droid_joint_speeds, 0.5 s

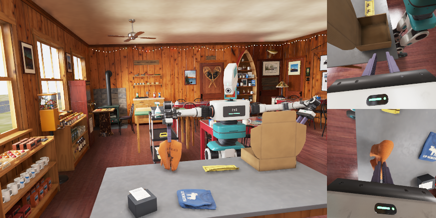R joints 87 83 -64 74 -96 107 -98, 397 -617 234, 7 -1 -100, 100 -3 7, 7. L joints 96 92 -82 89 -51 102 -84, 350 428 248, 1 -62 -79, -100 -1 0, 35. Torso joints 355. Base. Camera 1912 -830 672, -98 12 -13, 12 99 -4

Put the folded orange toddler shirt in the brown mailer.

[0.09, -0.03, 0.12, 0.29, 0.07, 0.22, 0.59, 1.00, 0.00, 0.00, 0.00, 0.00, 0.00, 0.00, 0.00, 0.73, 0.000, 0.000, 0.000, 0.000]
